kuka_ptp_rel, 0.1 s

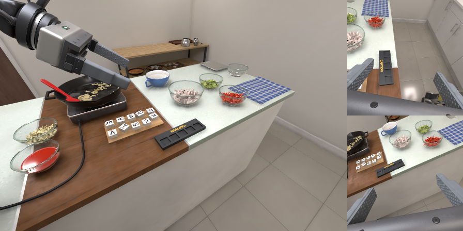R joints 1 76 70 142 -67 94 33, 276 -280 347, 75 33 -57, 38 -92 -4, 110. L joints 64 49 -24 115 -76 83 -11, 416 128 316, 26 -78 -56, -95 -31 -1, 110. Torso joints 436. Base. Head 3 38. Camera 127 4 423, 79 4 -61, 5 -100 0

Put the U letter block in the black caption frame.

SET_base({forward 0.0, left 0.0, turn_left -3.37})
